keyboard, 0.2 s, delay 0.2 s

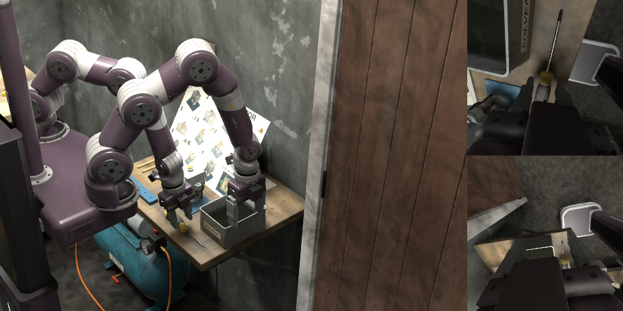R 38 1075 1334, 1 100 0, -77 1 -64, 82. L -154 1214 1485, 11 99 9, -77 14 -62, 42. Base. Camera 1255, 0 55 83, 100 0 0

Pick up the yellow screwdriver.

L> f2
